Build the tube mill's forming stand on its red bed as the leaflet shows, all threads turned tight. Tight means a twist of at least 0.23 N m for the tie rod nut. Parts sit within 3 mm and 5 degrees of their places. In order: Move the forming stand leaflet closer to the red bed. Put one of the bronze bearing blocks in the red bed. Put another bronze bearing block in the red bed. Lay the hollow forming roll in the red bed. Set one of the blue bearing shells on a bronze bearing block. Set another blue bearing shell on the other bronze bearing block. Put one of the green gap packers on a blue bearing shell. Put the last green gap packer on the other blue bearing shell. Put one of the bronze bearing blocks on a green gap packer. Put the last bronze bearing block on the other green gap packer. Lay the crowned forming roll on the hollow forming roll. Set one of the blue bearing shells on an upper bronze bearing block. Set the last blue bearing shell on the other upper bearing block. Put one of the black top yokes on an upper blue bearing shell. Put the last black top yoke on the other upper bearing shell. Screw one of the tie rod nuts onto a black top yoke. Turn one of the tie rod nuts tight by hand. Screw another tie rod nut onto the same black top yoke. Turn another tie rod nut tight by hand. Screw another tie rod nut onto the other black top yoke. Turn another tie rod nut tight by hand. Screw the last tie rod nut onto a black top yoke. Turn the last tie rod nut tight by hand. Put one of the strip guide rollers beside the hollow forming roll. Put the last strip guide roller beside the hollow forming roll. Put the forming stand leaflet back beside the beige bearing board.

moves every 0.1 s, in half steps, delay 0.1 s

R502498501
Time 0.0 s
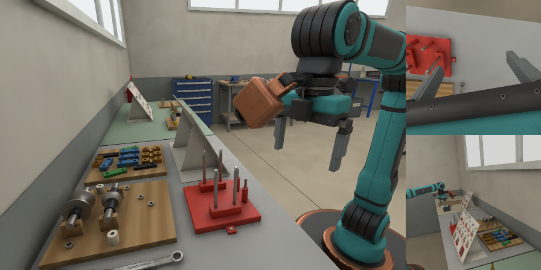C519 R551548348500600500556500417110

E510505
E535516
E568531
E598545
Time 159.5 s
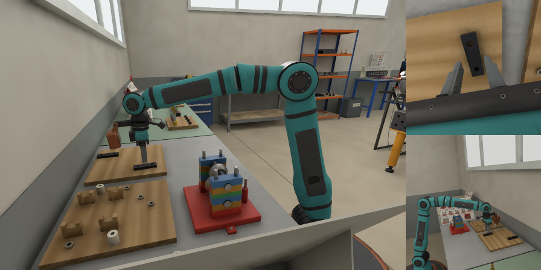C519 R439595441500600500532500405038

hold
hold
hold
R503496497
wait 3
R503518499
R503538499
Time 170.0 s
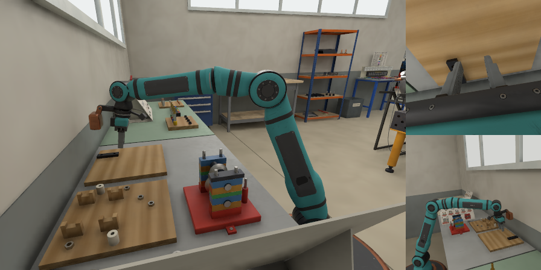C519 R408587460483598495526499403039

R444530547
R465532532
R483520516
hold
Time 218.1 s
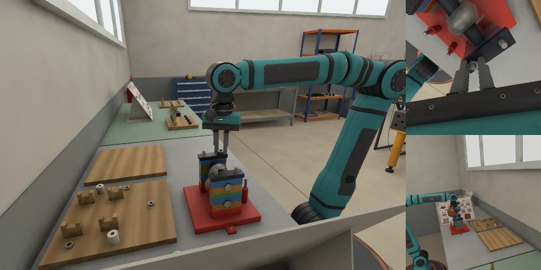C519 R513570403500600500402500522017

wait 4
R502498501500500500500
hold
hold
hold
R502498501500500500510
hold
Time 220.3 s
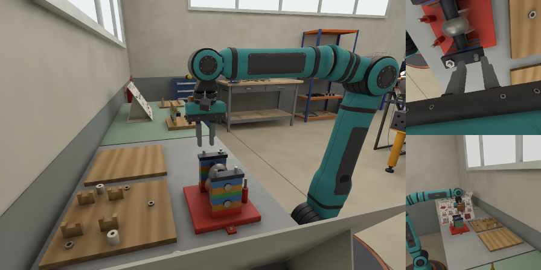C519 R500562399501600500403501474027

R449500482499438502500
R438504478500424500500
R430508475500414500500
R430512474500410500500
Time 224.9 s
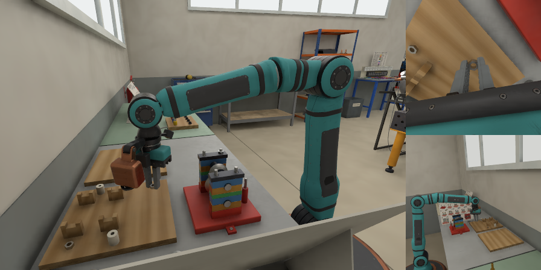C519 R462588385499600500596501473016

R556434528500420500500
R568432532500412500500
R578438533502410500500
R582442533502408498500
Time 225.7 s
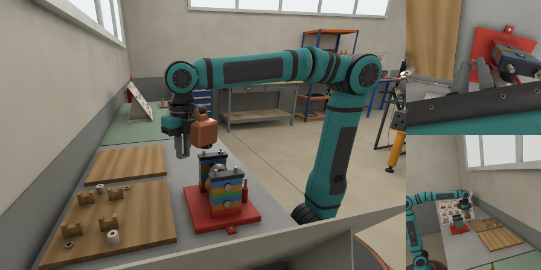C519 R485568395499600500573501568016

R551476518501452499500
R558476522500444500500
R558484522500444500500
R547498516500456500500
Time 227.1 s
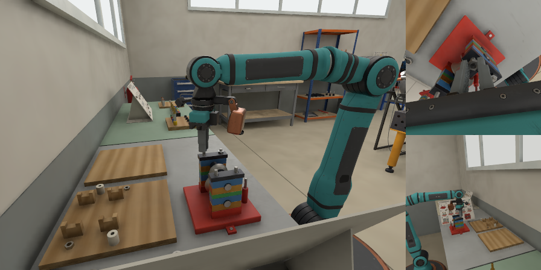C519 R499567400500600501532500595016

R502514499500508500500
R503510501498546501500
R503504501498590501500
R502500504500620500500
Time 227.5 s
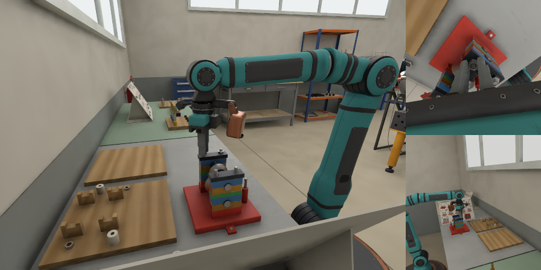C519 R500569400500600500540500592016

R502500503500632500500
R503500503500634500500
R503500502499636502500
R504500502499634502500
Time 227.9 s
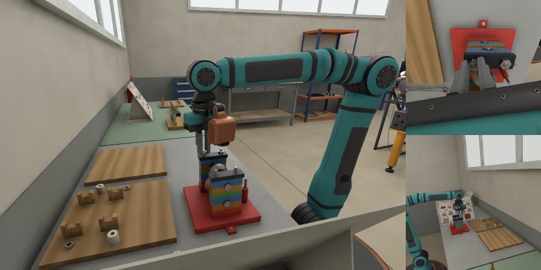C519 R500569400500600500592500539016

R504500501500634502500
R502500500500634500500
R502500502500636500500
R503500501500636500500
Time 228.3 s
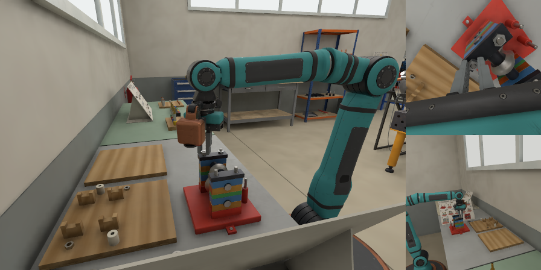C519 R500569400500600500591500458016

R503500500501636502500
R503500500502634501500
R502500501500634500500
R502500501500634500500
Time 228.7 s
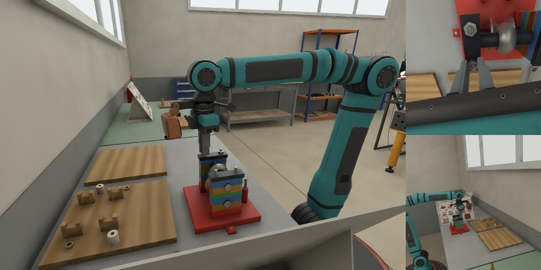C519 R500569400500600500530500405016

R500500500500636500500
R500500500502636502500
R500500500503634501500
R500500500500634500500
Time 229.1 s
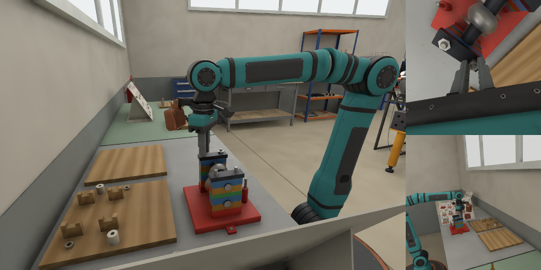C519 R500569400500600500449500414016

R500500500500634500500
R500500500500634500500
R499500502500634500500
R500500502500634500500
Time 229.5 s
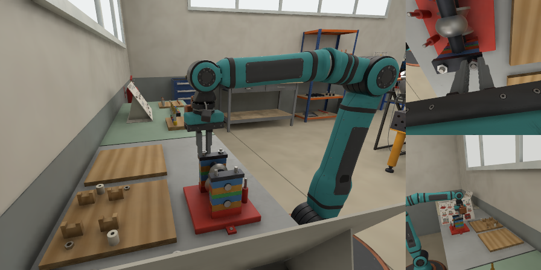C519 R500569399500600500402500479016

R500500502500634500500
R500500502500632500500
R501500502500598500500
R501500502500552500500
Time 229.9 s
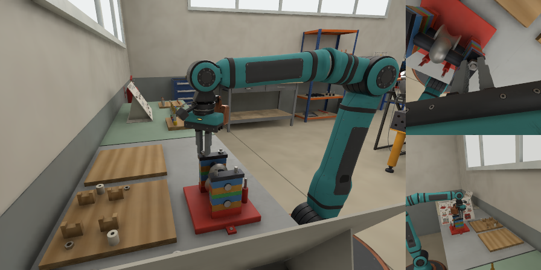C519 R500569399500600500418500558016

hold
hold
R501500501500500500500
R502500501500500500510
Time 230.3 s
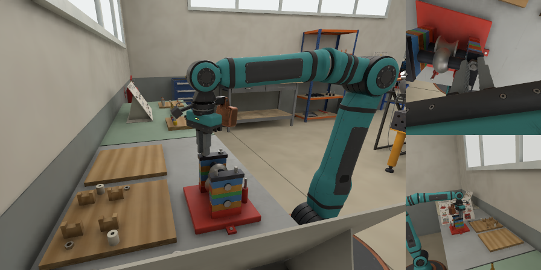C519 R500569399500600500434500575016

R502500501500500500509
R502500501500496500500
R502498501500462500500
R503498503500418500500
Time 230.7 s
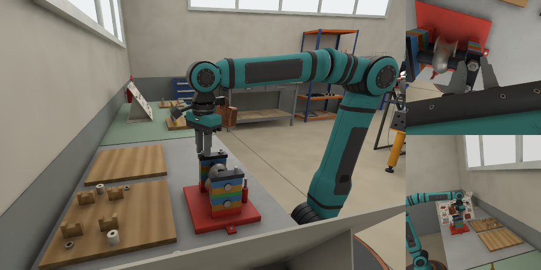C519 R499569400500600500434500575025

R504496501500384500500
R503496500500370500500
R502498499500366500500
R502498500500364502500
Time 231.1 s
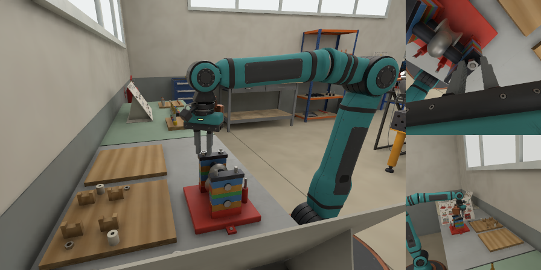C519 R500569400500600500403500524025

R502498500500364502500
R504498501500366502500
R502498501500366500500
R502498501500366500500
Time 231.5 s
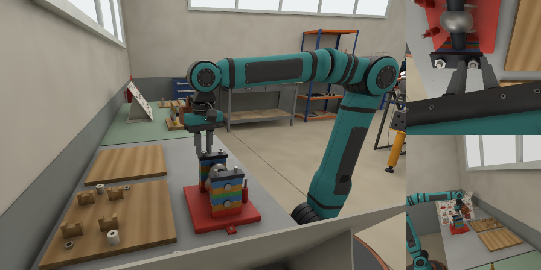C519 R500569400500600500417500444025

R501498501500366500500
R503498501500366500500
R503498501500366500500
R502498500500366500500
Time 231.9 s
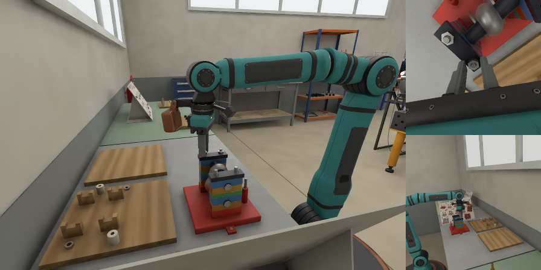C519 R500569400500600500485500401025

R502498500500366500500
R502498501500366500500
R502498501500366500500
R502498501500366500500
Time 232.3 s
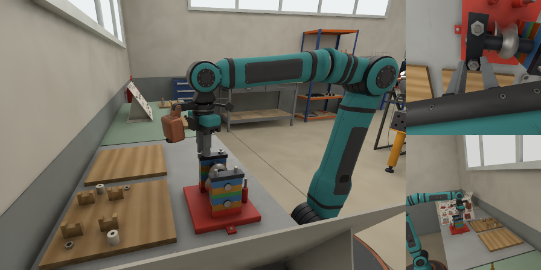C519 R500569400500600501563500423025

R501498502499366498500
R503498501499366498500
R502498501500366500500
R502498500500366500500
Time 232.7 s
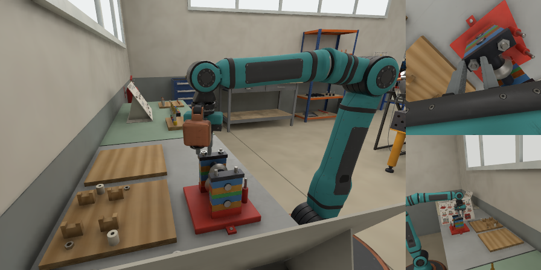C519 R500569400500600500600500495025

R502498500500366500500
R500498500501366498500
R502498501501368498500
R503498500500396500500
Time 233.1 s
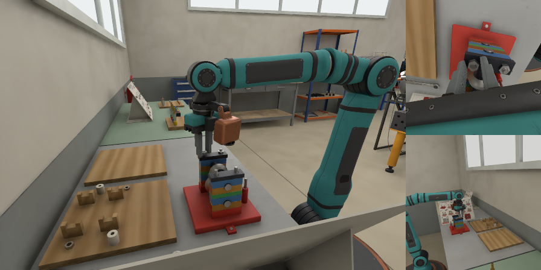C519 R500569400500600500571500570025

R503498501500440500500
hold
hold
hold
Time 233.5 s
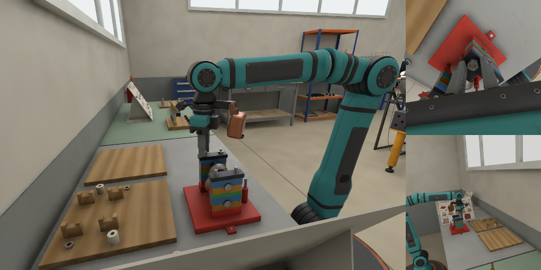C519 R500569400500600500532500595025

R502498499500500500475
hold
hold
hold
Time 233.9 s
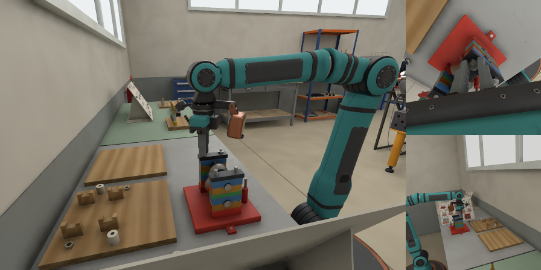C519 R500569400500600500532500595016

hold
R503498501500530500500
R503498501500574500500
R503498501500612500500
R503498501500628500500
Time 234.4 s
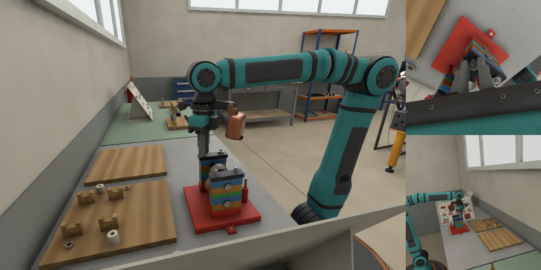C519 R500569400500600500548500588016

R503498500500632500500
R502498501499634502500
R502498501499634502500
R502498501499634502500
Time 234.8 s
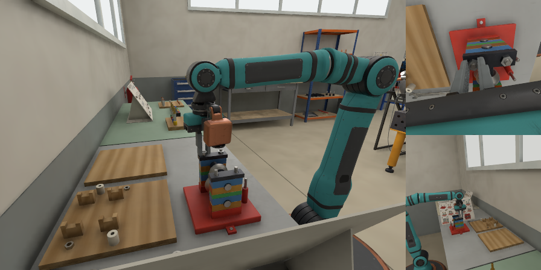C519 R500570400500600500596500526016

R502498500500634502500
R500498500500634502500
R500498500500634500500
R500498500501634502500
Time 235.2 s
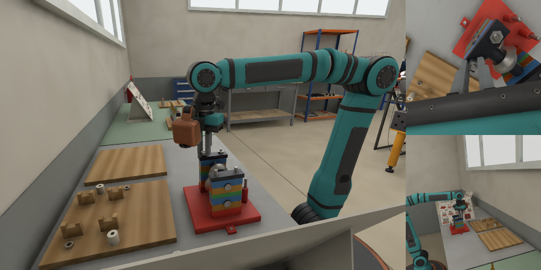C519 R500570400500600500585500447016

R500498500501634501500
R500498500501634503500
R499498502501634503500
R500498502500634502500
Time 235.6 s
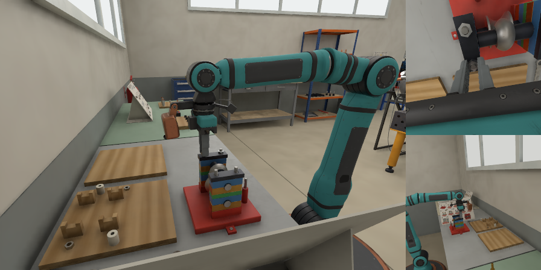C519 R500570400501600500517500402016

R500498502500634502500
R500498502500634502500
R501498502501634502500
R500498503500634500500
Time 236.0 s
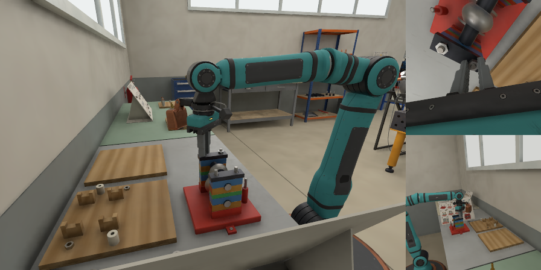C519 R500570400500600500439500421016

R500498503500634500500
R501498503500634500500
R501498502502634501500
R502498502502634500500
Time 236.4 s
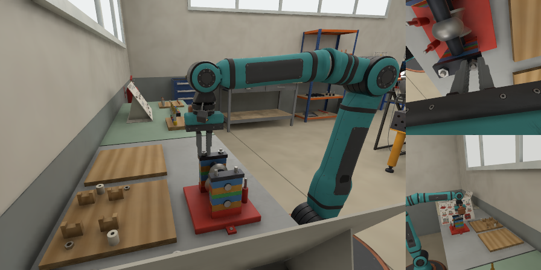C519 R500570399500600499400500492016

R500498502500634500500
R501498502500614500500
R502498503500570500500
hold
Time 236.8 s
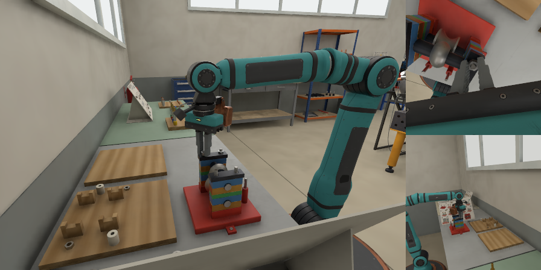C519 R500570400500600500425500566016

hold
hold
hold
R502498501500500500500
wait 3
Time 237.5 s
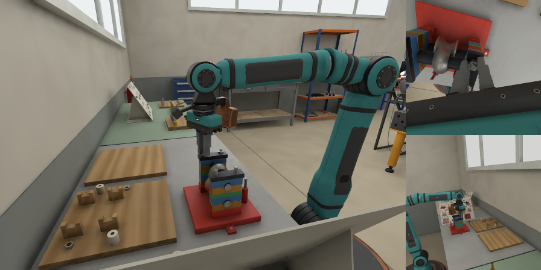C519 R500570400500600500434500575016

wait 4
R502498501500500500510
R502498501500500500509
hold
hold
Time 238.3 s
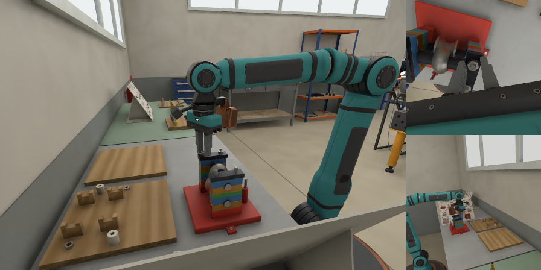C519 R500570400500600500434500575025

R503498500500492500500
R503498500500458500500
R501498501500416500500
R501496501500386500500
R501496502500372500500
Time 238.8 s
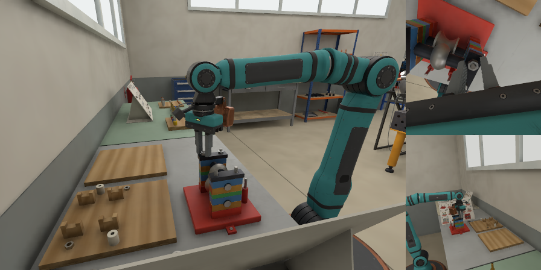C519 R500570400500600500419500559025

R503498501500368500500
R502498500500366502500
R502498500500366502500
R502498500500366502500
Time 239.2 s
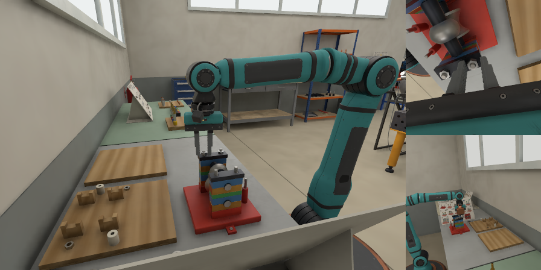C519 R500570400500600500402500482025

R504498501500366500500
R503498499500366500500
R503498500501366501500
R503498501501366502500
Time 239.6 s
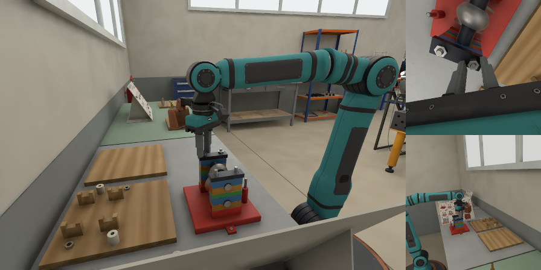C519 R500570400500600500447500415025

R503498501500366500500
R502496502500366500500
R500496500500366500500
R502498501500366500500
